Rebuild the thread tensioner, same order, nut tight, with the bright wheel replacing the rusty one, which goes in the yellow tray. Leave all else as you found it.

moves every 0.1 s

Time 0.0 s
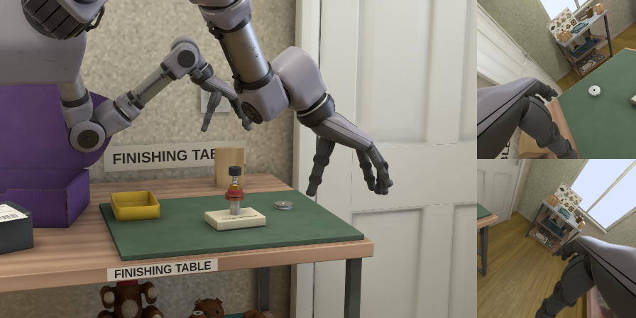C512 R547577562500600500596500528096t515488623i526605624m505606625r484606622l460602603e482477507 L494579736500600500404500472096t515512623i526395624m505394625r484394622l460398603e407578715

hold
R500497500 L500497500
R500490500e499491500 L500490500e500491500
R500482500e500482500 L500481500e500482500
R500476500e499477500 L501476500e500477500
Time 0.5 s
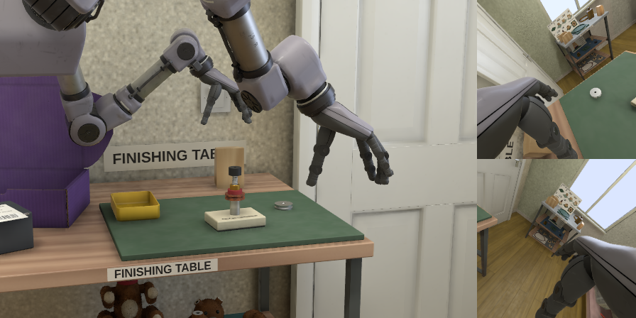C512 R547573562500600500596500528096t515488623i526605624m505606625r484606622l460602603e481474506 L494574736500600500404500472096t515512623i526395624m505394625r484394622l460398603e407574715

R500477500e499478499 L500477500e501478501
R500479500e500479500 L500479500e500479500
R500486500e503483502 L500487500e497483498
hold
hold
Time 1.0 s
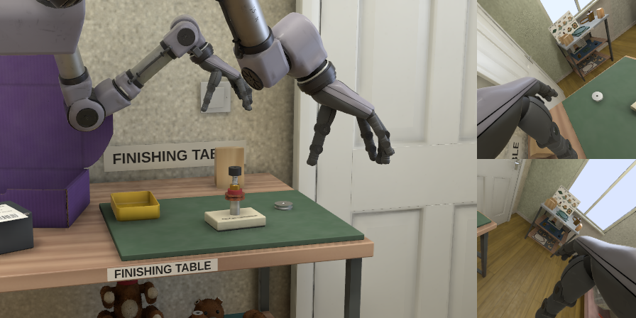C512 R547564562500600500596500528096t515488623i526605624m505606625r484606622l460602603e482464507 L494566736500600500404500472096t515512623i526395624m505394625r484394622l460398603e407565714

R500501500
hold
hold
B500498500
B501491500
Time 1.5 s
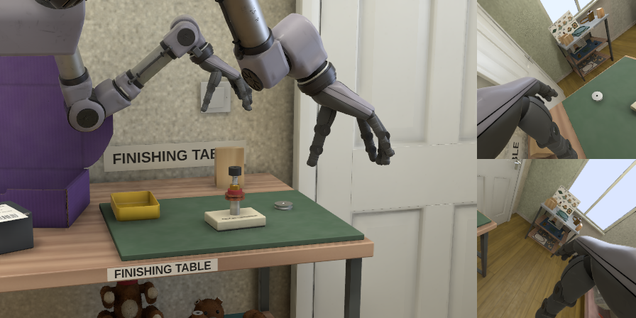C512 R547564562500600500596500528096t515488623i526605624m505606625r484606622l460602603e482464506 L495566736500600500404500472096t515512623i526395624m505394625r484394622l460398603e407565714

B503479500
B505467500
B507455500
B509447500
B510440500
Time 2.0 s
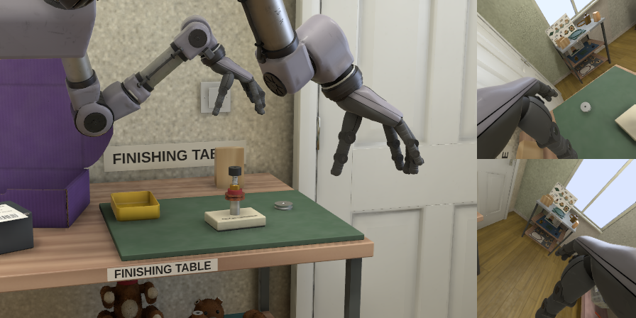C512 R556564542500600500596500528096t515488623i526605624m505606625r484606622l460602603e490464489 L504566716500600500404500472096t515512623i526395624m505394625r484394622l460398603e415565697

B510436499
B509436499
B509436500
B509440500
B509446500
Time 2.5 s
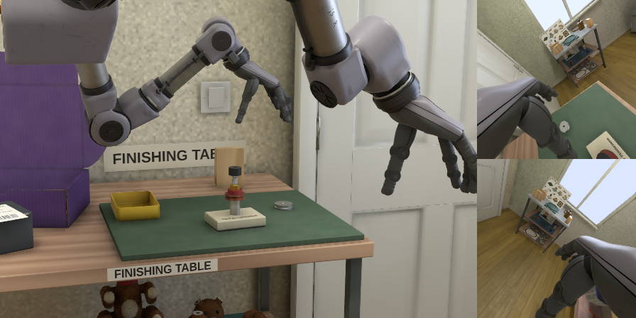C512 R570564511500600500596500527096t515488623i526605624m505606625r484606622l460602603e504464458 L518566685500600500404500472096t515512623i526395624m505394625r484394622l460398603e429565666

B507454500
B505465500
B503478500
B502490500
hold
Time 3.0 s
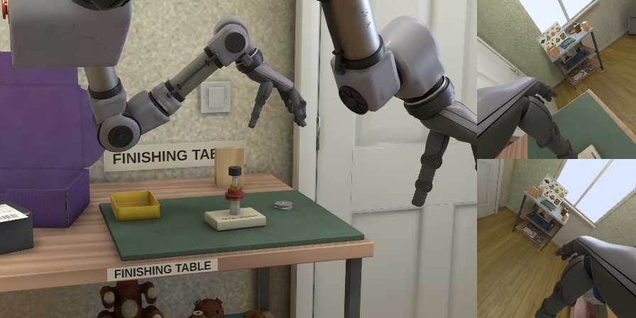C512 R576564498500600500596500527096t515488623i526605624m505606625r484606622l460602603e511464443 L524566673500600500404500472096t515512623i526395624m505394625r484394622l460398603e437565651

hold
hold
hold
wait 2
Lm500513500r500505501
Lm500539491r502528499l503515506
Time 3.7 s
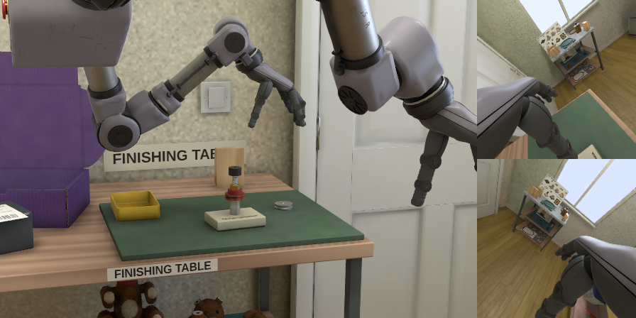C512 R576564499500600500596500527096t515488623i526605624m505606625r484606622l460602603e511464443 L524566673500600500404500472096t515512623i526395624m505402625r484397622l460398603e436565651

Lm500556468r505559477l510545501
Li500501500m500546454r504558451l513562477
Lm500523460r502534448l509546453
Lr500508467
Li500499500r500500489
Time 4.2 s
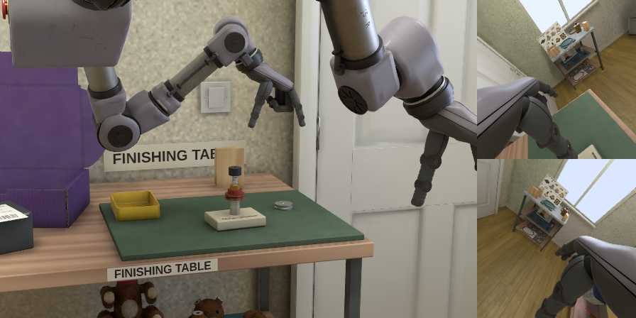C512 R576564499500600500596500527096t515488623i526605624m505606625r484606622l460602603e511464443 L524566673500600500404500472071t515512623i526396625m505457575r489460568l473463564e436565651

Lm500500498r500500497l500500495
L499500500500501500500t500497501i499507501l500499496
L498502501500502500500t500494501i499511501
L496504502500505500500t500491501i499512500
L493505502500508500500t500490501i499510500
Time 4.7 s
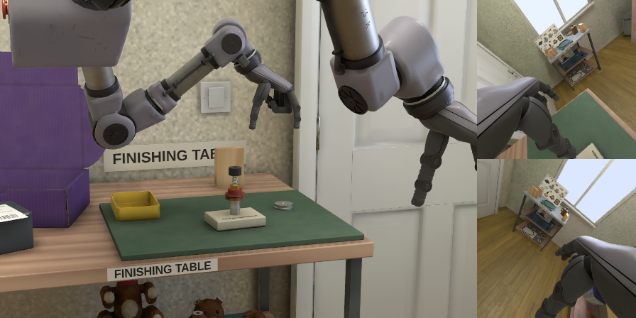C512 R576564499500600500596500527096t515488623i526605624m505606625r484606622l460602603e511464443 L523567673500600500403500478058t515504624i525407625m505456574r489460566l473462559e434564654

L490507503500511499500t500490500i499509500
L488509504500514499500t500489500i499510500
L486510505500516499500t500489500i499511500
L485510505499517499500t500489500i500505500
L484511505499518500500t500491500i500505500
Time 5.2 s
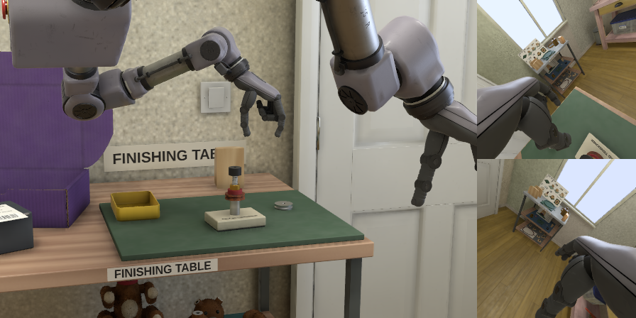C512 R576564499500600500596500527096t515488623i526605624m505606625r484606622l460602603e511464443 L516572676501600500400501505035t515488625i523421626m505456574r489460566l473462559e415551671

L484511505499518500500i499508499m500500499r500500499
L485512504499518499500t500503500i500501500m500501500r500499500
L484512505500518499500t500501500i500500501m500501500r500499500
L485511505500517499500i500499501m500500501r500500501
L486510505499517499500t501483498i499516497m500499498r500500498l500500499
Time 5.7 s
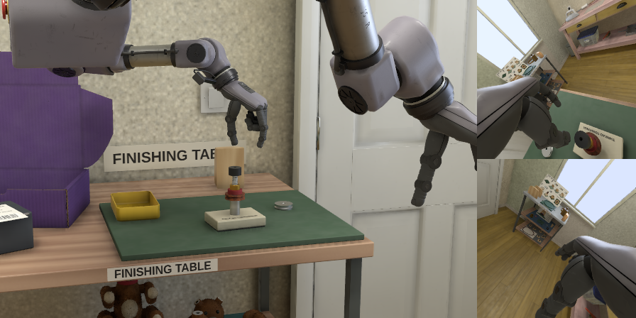C512 R576564499500600500596500527096t515488623i526605624m505606625r484606622l460602603e511464443 L508578678502600500406502534031t515487625i523423626m505457574r489459566l473462559e404529686

L487510505499515499500t500497500i500500499m500499500r500501500l500501500
L488509504500513500500
L491507503500510500500i501491501r500500501l500500501
L494504502499507500500
L496502502500505500500
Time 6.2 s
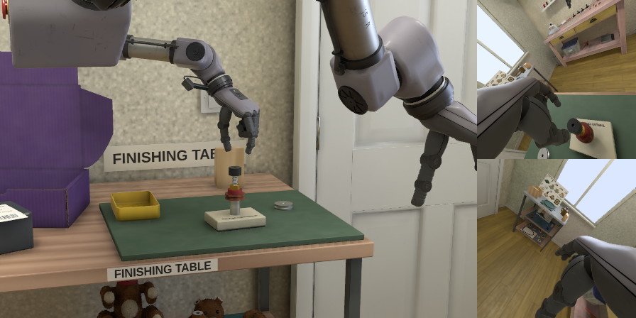C512 R576564499500600500596500527096t515488623i526605624m505606625r484606622l460602603e511464443 L503582680502600498416503555029t515484625i523424625m505456574r489460566l473463560e403518691

L498501500
hold
hold
hold
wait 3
L500501500499504500500t500497500i500502500
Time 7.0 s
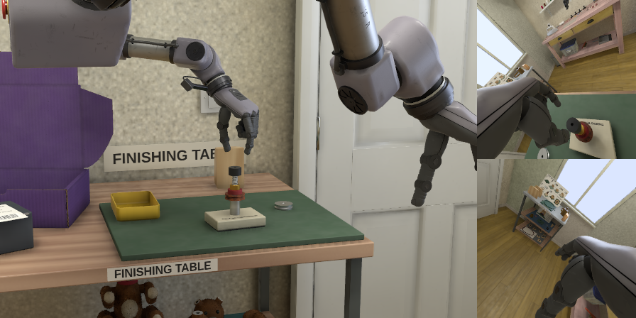C512 R576564499500600500596500527096t515488623i526605624m505606625r484606622l460602603e511464443 L502582680502600499417503556029t515484625i523424625m505456574r489460566l473462560e403518691

L500501500500509500500t500495499
L500502500500515500500t501484497i499513498m500500498r500500498l500500498
L500503499500521501500t500499500i500501500m500501500r500501500l500500499
L500504499500527501500t500495499i500506499r500500499
L500504498500530500500t499507501i500495501m500500501r500500501l500500501
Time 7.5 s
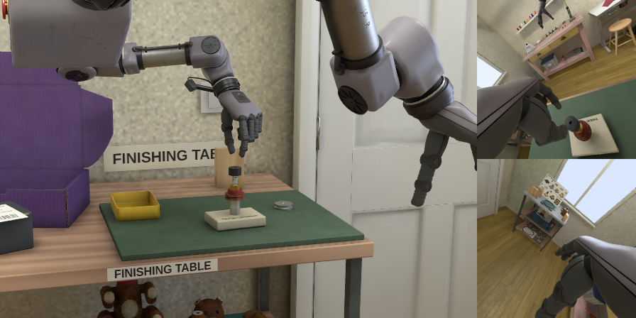C512 R576564499500600500596500527096t515488623i526605624m505606625r484606622l460602603e511464443 L502584680501600498443502582016t515475623i522431625m505457574r489460565l473462559e410531686

L500504498500532500500
L500504498500532501500
L500504499500529501500
L500503499500524501500
L500502500500517501500
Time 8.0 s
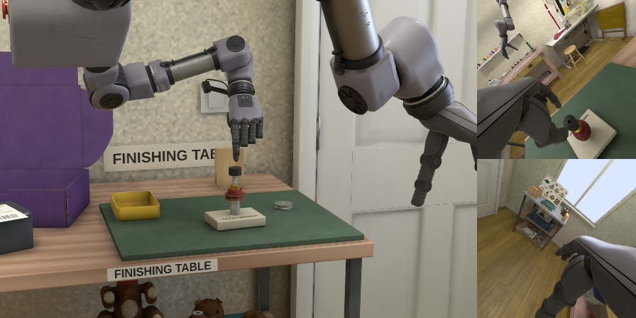C512 R576564499500600500596500527096t515488623i526605624m505606625r484606622l460602603e511464443 L502586679501600497488503599023t515480624i523427625m505456574r489460566l473462560e428546678

L500502500500511501500
L500501500500506501500
hold
hold
L499500500
hold
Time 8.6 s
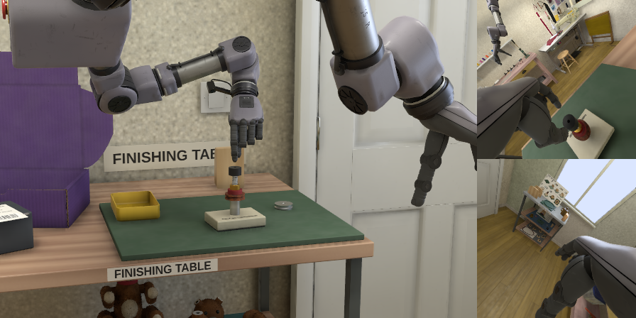C512 R576564499500600500596500527096t515488623i526605624m505606625r484606622l460602603e511464443 L502586679499600497498503600023t515480624i523427625m505456574r489460566l473462560e432548675

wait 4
L500500501
hold
hold
hold
L499506500501500499500
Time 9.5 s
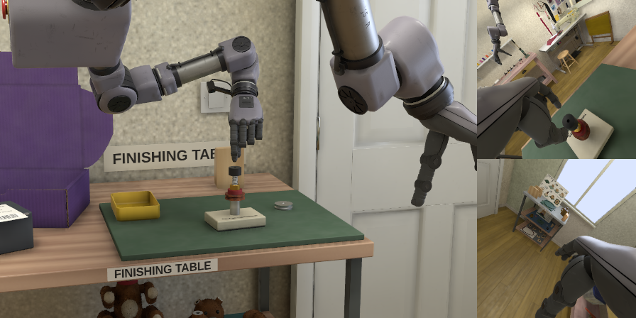C512 R576564499500600500596500527096t515488623i526605624m505606625r484606622l460602603e511464443 L502586679499600497498503600023t515480624i523427625m505456574r489460566l473462560e432548675

L499511500
L499516499
L500517500
L500514500
L500509500
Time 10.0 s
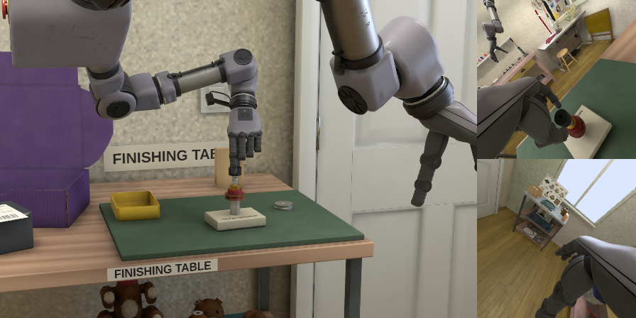C512 R576564499500600500596500527096t515488623i526605624m505606625r484606622l460602603e511464443 L502594679500600497498503600023t515480624i523427625m505456574r489460566l473462560e432551672

L500505500
hold
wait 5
Lt501497500i500503500
Lt500495500i499504500
hold
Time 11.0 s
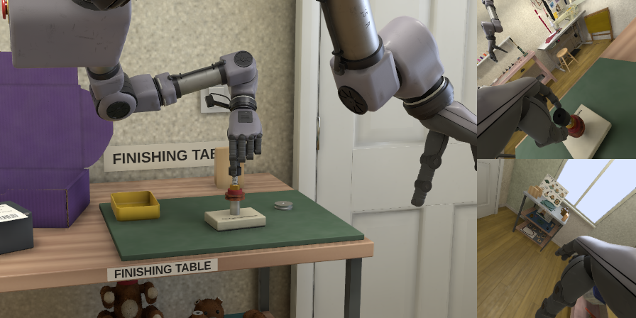C512 R576564499500600500596500527096t515488623i526605624m505606625r484606622l460602603e511464443 L502595679500600498498502600020t515478624i523429625m505456574r489460566l473462560e432551672

Lt500496500i500504500
Lt500497500i499504500
Lt500502500i499504500
Li500502500
Lt501495499i500504499m500500499r500500499l500500499
Lt501490499i500507498m500500497r500500497l500500497
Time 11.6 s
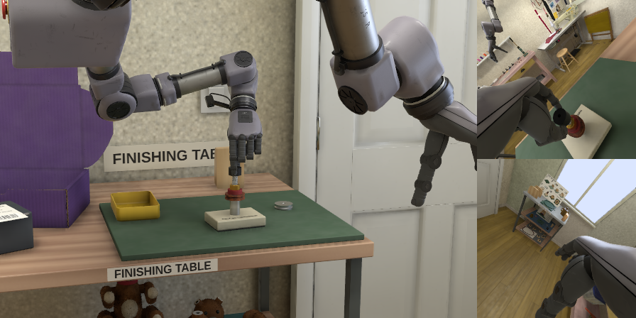C512 R576564499500600500596500527096t515488623i526605624m505606625r484606622l460602603e511464443 L502595679500600498498502600015t515476624i522434625m505456574r489460565l473462559e432551672

Lt501490498i499508497
Lt501491498i499509497m500500497r500500497
L500500500500499500500t501491498m500500497r500500497l500500498
L500500500500496500500i499509498m500500497l500500498
L500500500500492500500m500500497r500500497l500500498
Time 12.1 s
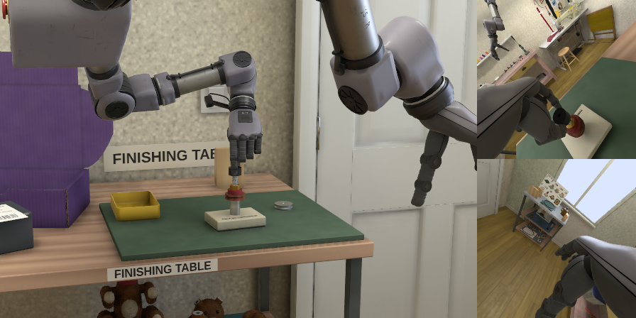C512 R576564499500600500596500527096t515488623i526605624m505606625r484606622l460602603e511464443 L502595679500600498496502600014t514474624i522435625m505456569r489460561l473462555e431551672

L500501500500485500500m500500497r500499497l500500498
L500501501500478500500
L500501501500472500500t503490498i499509497m500500497r500499498l500499498
L500501501500468499500t505488498i499511497m500500497r500499498l500499498
L500500501500467499500t506486497i499513496
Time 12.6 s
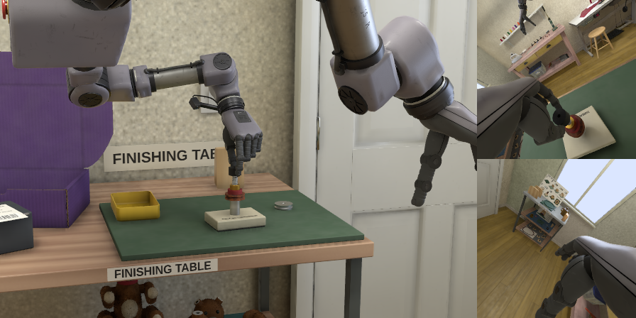C512 R576564499500600500596500527096t515488623i526605624m505606625r484606622l460602603e511464443 L502595679501600498450502587012t511473624i522435625m505456564r488458557l473462552e417545678

L500500501500469499500t507485496i499514495m500499498r500499499l500499499
L500500500500476499500t507483495i499516494r500499499l500499499
L500500499499488499500i499517494
Lt506482495l500499499
hold
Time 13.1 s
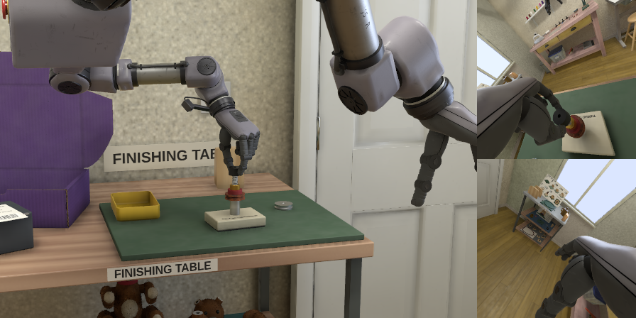C512 R576564499500600500596500527096t515488623i526605624m505606625r484606622l460602603e511464443 L502595680502600498428503569013t513474624i522436625m505455563r488457556l472460551e407538681

hold
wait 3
L499501500500489500500t507483496i499514496
L499501500501476501500t507485496i499512496
L498501500501464501500t506486497
L499501499500454500500t505487497i499512496
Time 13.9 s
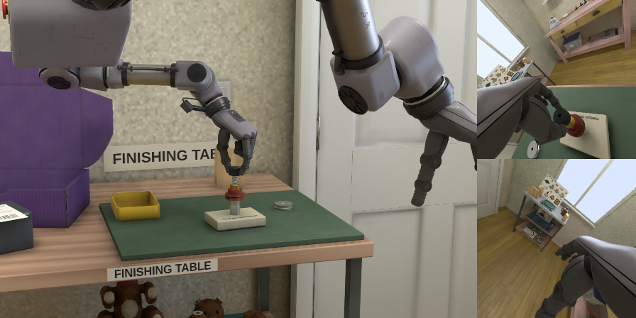C512 R576564499500600500596500527096t515488623i526605624m505606625r484606622l460602603e511464443 L501595680501600500410501543014t515474624i522436625m505455563r488457556l472460551e400535681

L498500498500451499500i499511497
L499500498500450499500t504487497i499510497
L499500498500450499500
L499500498501449499500t505488497
L500500498501450500500
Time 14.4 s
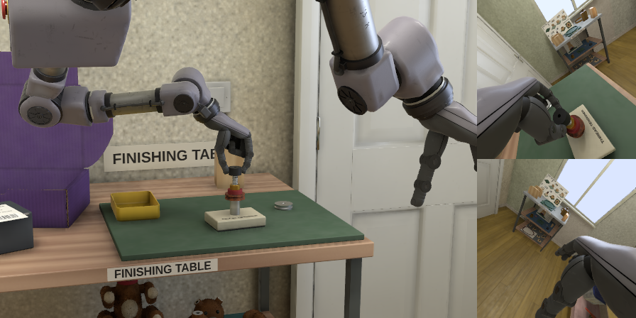C512 R576564499500600500596500527096t515488623i526605624m505606625r484606622l460602603e511464443 L500595680502600501410502456014t514474624i522436625m505455563r488457556l472460551e397556656

L500500497500448501500
L501500497500449501500
L501500497501449501500
L502499496501450501500
L503499496500450501500
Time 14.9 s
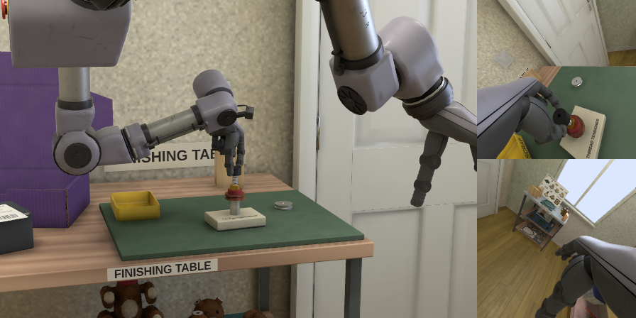C512 R576564499500600500596500527096t515488623i526605624m505606625r484606622l460602603e511464443 L499595680501600502473502404014t514474624i522436625m505455563r488457556l472460551e423573624

L503499497500450501500
L504499497500452501500
L504499498500469501500
hold
hold
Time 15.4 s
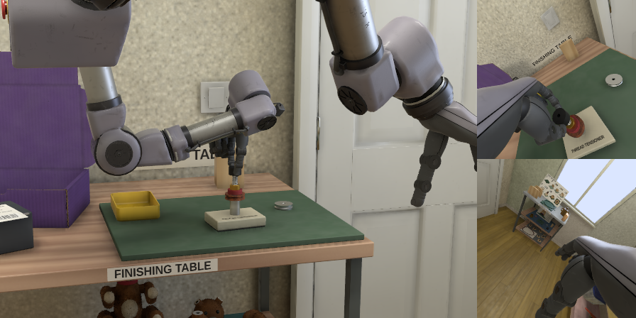C512 R576564499500600500596500527096t515488623i526605624m505606625r484606622l460602603e511464443 L499595679499600502544503410014t514474624i522435625m505455563r488457556l472460551e441572621

hold
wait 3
Lt503494499i499505498
L503499499500502500500t500499500i500501500
L503499500500506500500t500501500i500499500
L502499500499510500500
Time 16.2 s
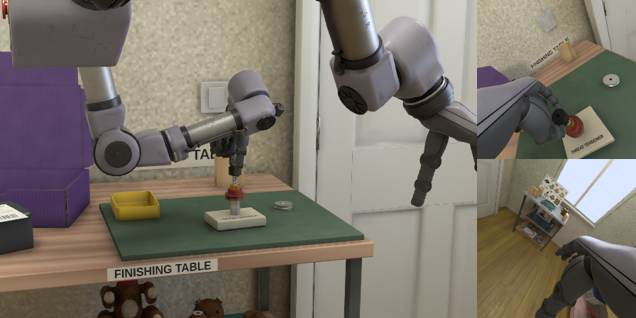C512 R576564499500600500596500527096t515488623i526605624m505606625r484606622l460602603e511464443 L500594679499600503540503408015t513475624i522434626m505455563r488457556l472460551e440572621

L500500500499519500500t501501500i500499500
L499500500500529500500t501501500
L499501500500541500500t500504500i500497500
L500500501500550500500
L499500502500554500500t500502500i500497500m500501502r500501502l500501502
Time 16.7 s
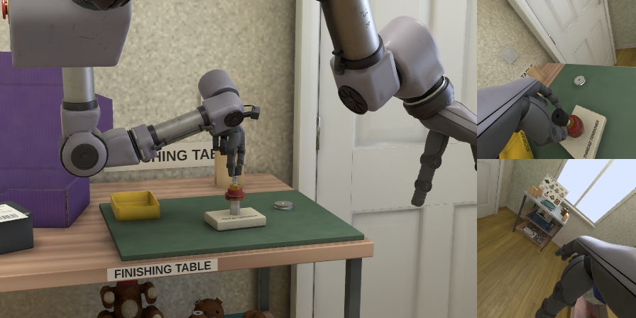C512 R576564499500600500596500527096t515488623i526605624m505606625r484606622l460602603e511464443 L500594679500600502471502404021t514479624i523430626m505455563r488457556l472460551e424573624

L500499502500555500500m500501506r500501505l500501504
L500499501500555500500t501500500r500503506l500501505
L501500500499556499500m500500506r500502506l500501505
L501500500499556499500m500500506r500501505l500501504
L501500500499553500500r500500504l500501503
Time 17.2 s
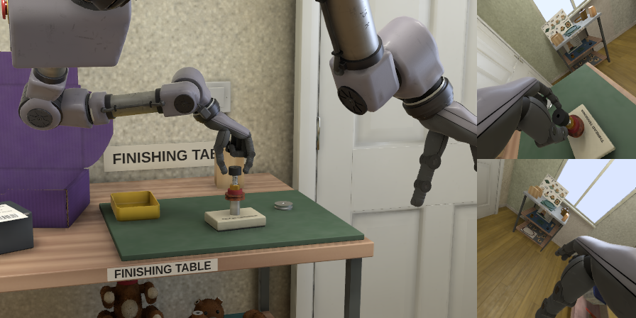C512 R576564499500600501596500527096t515488623i526605624m505606625r484606622l460602603e511464443 L500594680502600502406502465021t515479624i523429626m505456571r489460564l473462557e396555659

L501500500499552500500m500500503l500501502
L501500502498549500500
L501500502499548500500m500500501
L502499501499548500500
L502499500499551501500
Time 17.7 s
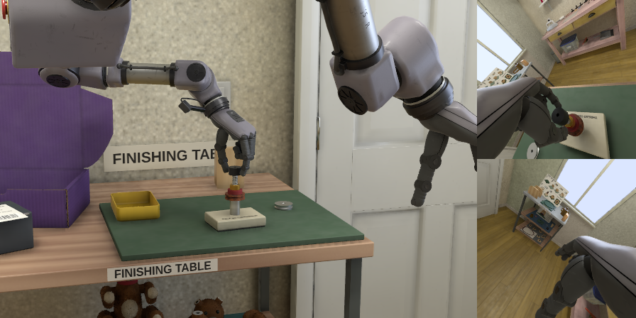C512 R576564499500600500596500527096t515488623i526605624m505606625r484606622l460602603e511464443 L501595680502600500421501561021t515479624i523429626m505456574r489460566l473463559e402534682

L502499498499553500500
L502499497499556500500
L501499498499556501500
L501498498499544501500
L500499499499522502500
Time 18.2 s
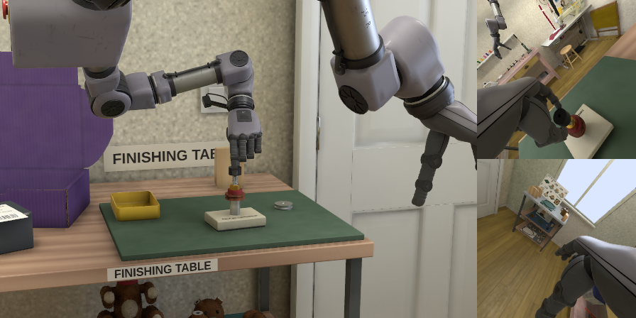C512 R576564499500600500596500527096t515488623i526605624m505606625r484606622l460602603e511464443 L502594679502600498493502600021t515479624i523429626m505456574r489460566l473463559e429550673

L499500500
L500500500500501501500
hold
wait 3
L500500500500499500500t500498501i499504500
L500499500500498500500t500496501i499505500
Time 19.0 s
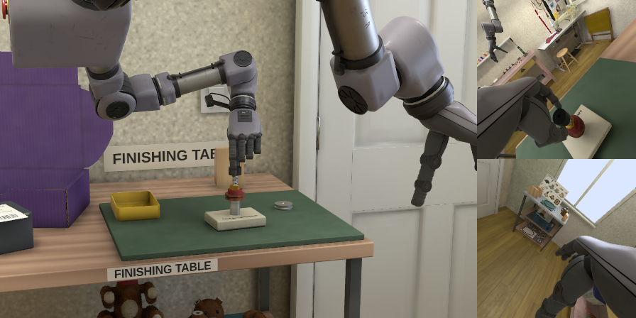C512 R576564499500600500596500527096t515488623i526605624m505606625r484606622l460602603e511464443 L501594679500600497498503600020t515479624i523430626m505456574r489460566l473463559e431551672

L500499500500496500500t500496500i499505500
L500500500500492500500t500494500i499505500
L500500500500484500500t500499500i499505500
L500500501500475500500t501496499i500503499
L500501502500461500500t502491498i500507498m500500498r500500498l500500499
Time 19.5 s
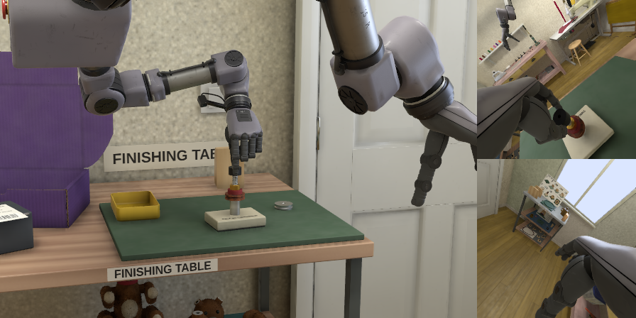C512 R576564499500600500596500527096t515488623i526605624m505606625r484606622l460602603e511464443 L501594679500600498474502597015t514476625i522435626m505456574r489460566l473463559e423548676

L499501503501450500500t502487497i499511496m500500497r500500497l500500497
L498500502501446500500m500500497
L499500501500448499500i499512496m500500497r500500497
L499500500500450498500t502490498m500500497r500500497l500500498
L499500500500452498500m500500497l500500498
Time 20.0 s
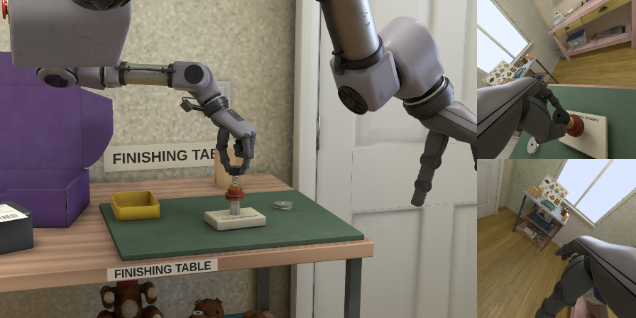C512 R576564499500600500596500527096t515488623i526605624m505606625r484606622l460602603e511464443 L501594680501600500407501537013t514474624i522435625m505456570r489460561l473463556e399534681

L499500499500451499500m500500497r500500497l500500498
L499500499501447499500m500500497l500499498
L499500499501444499500m500500497r500499497l500499498
L499500499501442499500
L499500499501443500500t504489497m500500497r500499498l500499498
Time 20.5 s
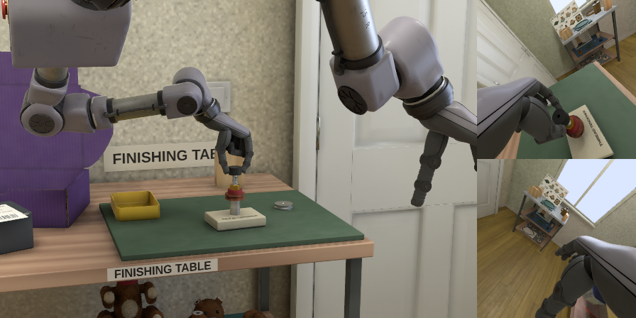C512 R576564499500600500596500527096t515488623i526605624m505606625r484606622l460602603e511464443 L500594680502600501417502445013t513474624i522435625m505456565r488459557l473462553e399561651

L499500498501443501500
L499499497500443501500
L500499497500444501500m500499499r500498499l500499499
L501500497501443501500
L502500497501444501500
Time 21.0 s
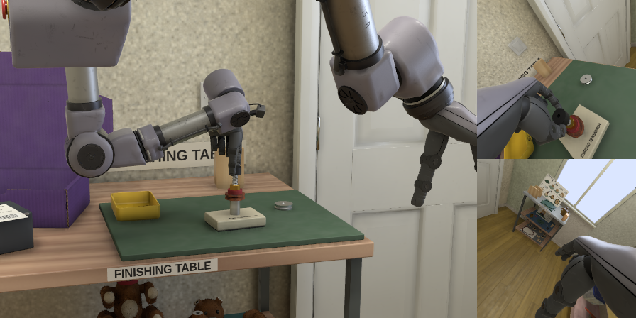C512 R576564499500600500596500527096t515488623i526605624m505606625r484606622l460602603e511464443 L499594679501600502506502400013t514474624i522435625m505455563r488457556l472460551e430573622

L502499497500457501500
L502499498500478501500
hold
L501499499
hold
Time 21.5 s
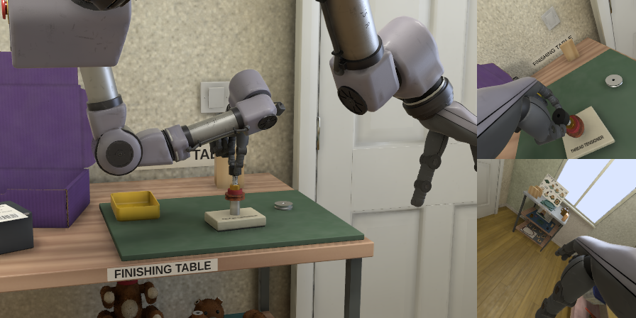C512 R576564499500600500596500527096t515488623i526605624m505606625r484606622l460602603e511464443 L499594679499600502544502410013t514473624i522435625m505455562r488457556l472460551e441572621

Lt502495499i499506498
L501499499500502501500t499500500i500501500
L501499499500504501500t500501500i500499500
L501500500499507500500
L501500500499514500500t500501500i500500499
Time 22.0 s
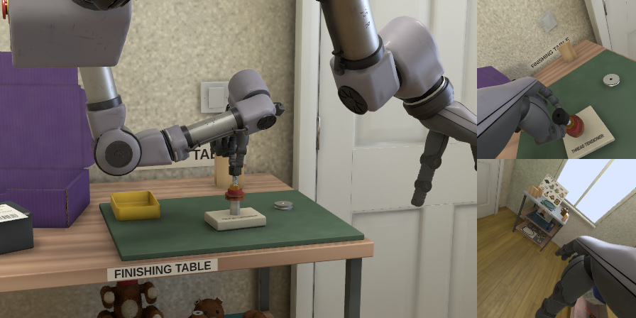C512 R576564499500600500596500527096t515488623i526605624m505606625r484606622l460602603e511464443 L500594679499600502539502408016t513474624i522432626m505455562r488457556l472460551e440572621

L500500501500524500500t500502500i500499500
L499501501500535500500t500504500i500497500
L499500501500546500500t500503500i500497500
L500499502500553499500m500501502r500501502l500501502
L500499502500555499500t501501500m500501506r500502506l500501504
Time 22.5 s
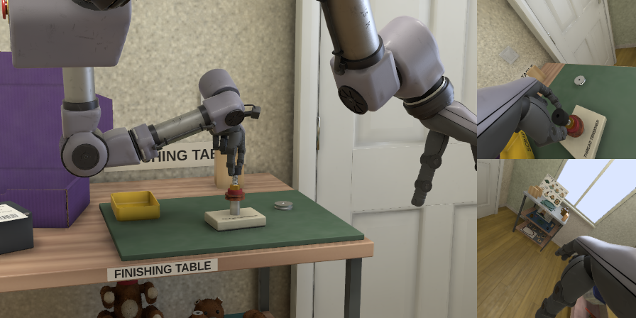C512 R576564499500600500596500527096t515488623i526605624m505606625r484606622l460602603e511464443 L500594679500600502471502404020t513478624i523429625m505456563r488457556l472460551e421573625

L501500502500556499500r500503507l501502505
L501500501500555499500m500500506r500502506l500502505
L501499500499554500500m500500506r500501505l500501505
L501499500499554500500t501500500m500500505
L502500500499554499500
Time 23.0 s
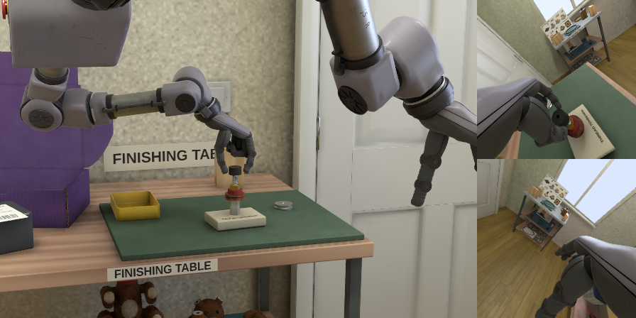C512 R576564499500600500596500527096t515488623i526605624m505606625r484606622l460602603e511464443 L501594680501600502407502465020t514478624i523429625m505457572r489460565l473463558e395551663

L501500501498551500500
L501500501498549500500m500500501
L501499502499548500500
L502499501499549500500
L502499499499552500500
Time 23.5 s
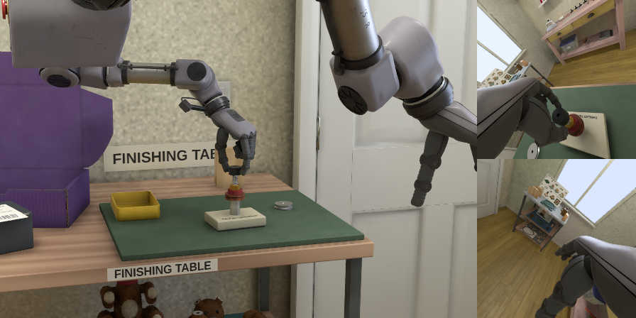C512 R576564499500600500596500527096t515488623i526605624m505606625r484606622l460602603e511464443 L501594680502600500421501561021t515478624i523429625m505457574r489460566l473462559e404536682

L502499497499554500500
L501499497499556501500
L501498498499552501500
L501498499499533501500
L500499500500514502500
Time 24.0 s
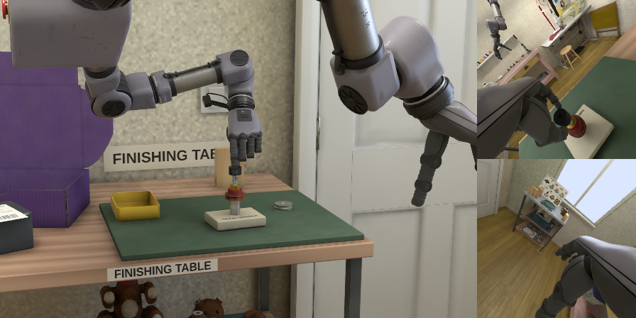C512 R576564499500600500596500527096t515488623i526605624m505606625r484606622l460602603e511464443 L502594679502600497496503600021t515478624i523429625m505456574r489460566l473462559e430551673

hold
L500500500500500501500
L500500500
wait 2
L500500500500499500500t500498500i500502500
L500501500500498500500t500496500i500504500
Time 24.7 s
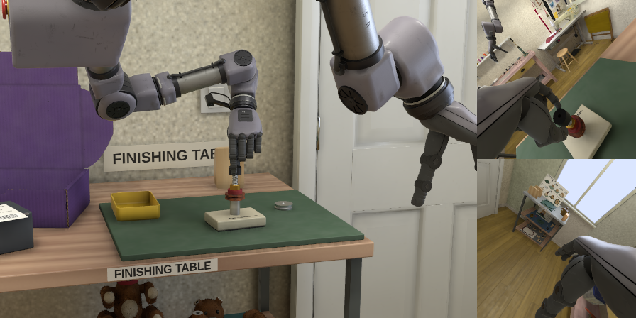C512 R576564499500600500596500527096t515488623i526605624m505606625r484606622l460602603e511464443 L502594679500600498498502600020t515478624i523429625m505456574r489460566l473462559e432551672

L500501500500496500500
L500500500500492500500t500497500i500504500
L500500500500484500500t500502500i500504500
L500500500500475500500i500504500
L499500501500461500500t501500500i500499500
